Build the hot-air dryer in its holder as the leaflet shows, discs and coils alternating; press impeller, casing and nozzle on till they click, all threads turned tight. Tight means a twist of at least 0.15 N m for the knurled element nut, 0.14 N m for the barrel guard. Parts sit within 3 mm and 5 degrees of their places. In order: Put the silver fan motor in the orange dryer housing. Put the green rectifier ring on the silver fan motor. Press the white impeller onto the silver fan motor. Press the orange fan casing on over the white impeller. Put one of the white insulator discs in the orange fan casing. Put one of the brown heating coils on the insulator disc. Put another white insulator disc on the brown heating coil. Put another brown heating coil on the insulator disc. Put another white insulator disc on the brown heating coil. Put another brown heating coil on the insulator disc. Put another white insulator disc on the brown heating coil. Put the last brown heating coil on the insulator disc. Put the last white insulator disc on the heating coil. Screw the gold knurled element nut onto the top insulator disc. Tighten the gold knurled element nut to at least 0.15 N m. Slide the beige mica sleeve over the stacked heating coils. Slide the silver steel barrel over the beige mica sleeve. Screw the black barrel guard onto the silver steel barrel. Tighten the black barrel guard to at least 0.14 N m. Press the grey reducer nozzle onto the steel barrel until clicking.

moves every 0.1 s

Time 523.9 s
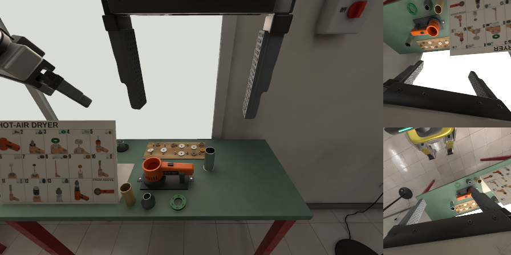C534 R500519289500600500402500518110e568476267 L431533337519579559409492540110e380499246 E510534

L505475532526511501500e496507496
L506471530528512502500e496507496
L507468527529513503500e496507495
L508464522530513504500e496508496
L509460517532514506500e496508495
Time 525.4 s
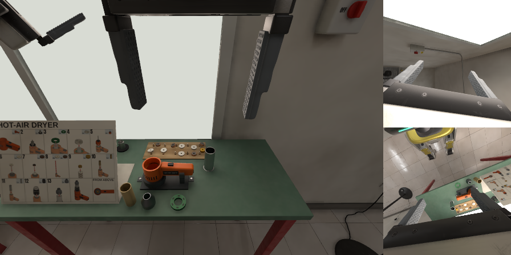C534 R500519289500600500402500518110e568476267 L444482340576457548466410473110e372526251 E510534

L534515474532514522500e503518524
L535524475530514524500e504514526
Re500500500 L535533476528515526500e506510526
L534539478527516527500e507506527
Re500500501 L533547479527517531500e509500528
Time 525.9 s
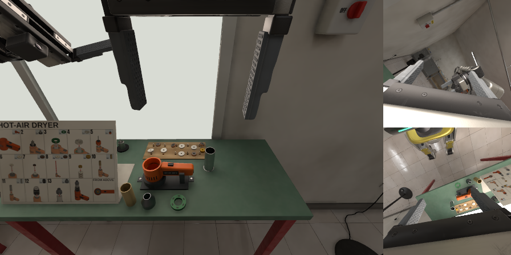C534 R500519289500600500402500518110e568476267 L463499327599485504492427432110e375533264 E510534

L526551485524516531500e510497525
Re500501501 L516550489522515530500e510494523
L508551494520514531500e511492522
L501549499518513532500e512489522
L494545503516512532500e512486520
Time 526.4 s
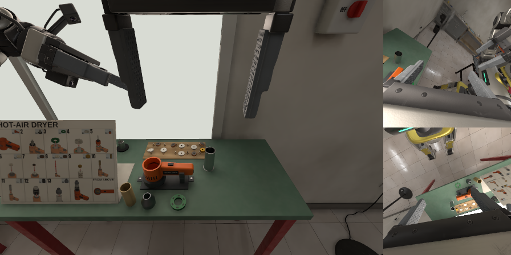C534 R500518289500600500402500518110e568476267 L468526323588544483503458409110e380529277 E510534

L487540506514510531500e511483516
L482534509513509530500e510483513
L477527511512508530500e511483513
L474520513510506529500e511484512
L473514513508504526500e509484508
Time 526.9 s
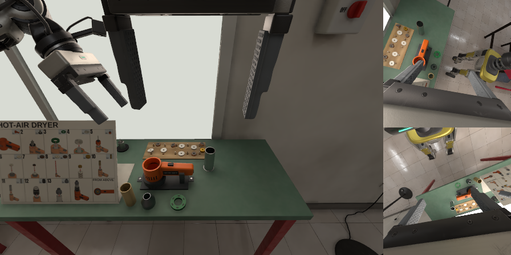C534 R500519289500600500402500518110e568476267 L457541329548587487505483402110e386521284 E510534

L472509512507503524500e508483505
L473504511507502522500
L475500510506501520500
L478498509504500518500
L481496507503500515500e506488502
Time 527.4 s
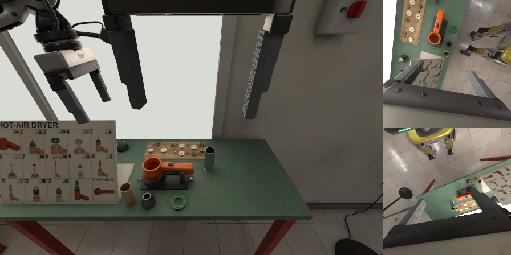C534 R500519289500600500402500518110e568476267 L443542335512599496507496400110e390514287 E510534

L484495505503500512500e504489500
L487495504503500509500e503493500
L491497503502500506500e502496500
hold
L499500500500500501500
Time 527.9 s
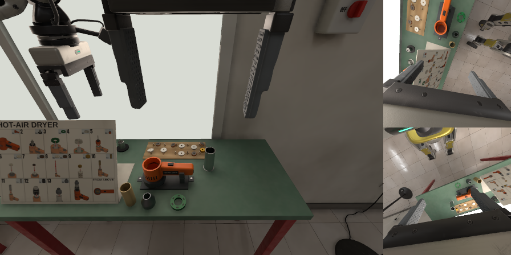C534 R500518289500600500402500518110e568476267 L438540336500600500507500400110e391510287 E510534

hold
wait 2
B500500505
B500500512
B500500520
B500500527
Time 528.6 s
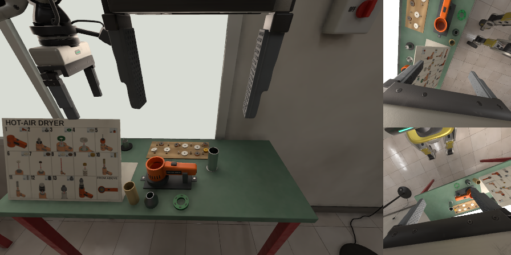C534 R500518289500600500402500518110e568476267 L438540336500600500507500400110e391510287 E510534

L499500500 B500500535
R499500500 B500500542
L499500499500499500500 B500500549
B500500555
B500500561
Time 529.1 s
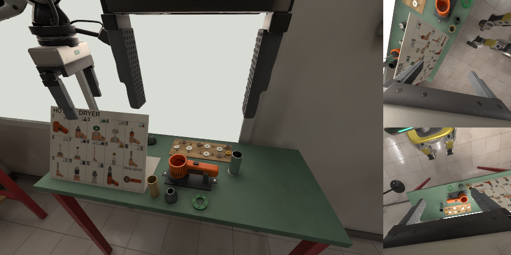C534 R500518289500600500402500518110e568476267 L438540336500600500508500400110e391510286 E510534

B500500565
B500500570
L499500500 B500500574
B500500577
B500500580
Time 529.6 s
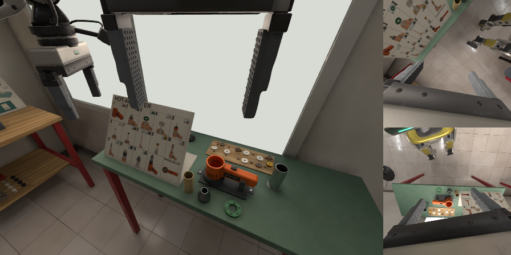C534 R500518289500600500402500518110e568476267 L437540336500600500508500400110e391510286 E510534

B500500582
B500500582
B500500582
B500500582
B500500580
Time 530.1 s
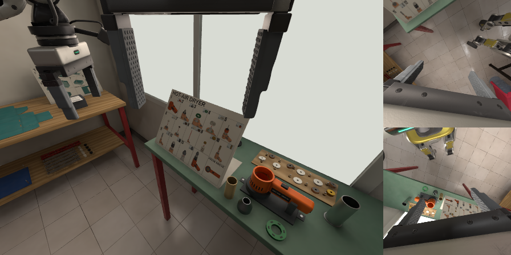C534 R500518289500600500402500518110e568476267 L437540336500600500508500400110e391510286 E510534

B500500578
B500500575
B500500572
B500500568
B500500563
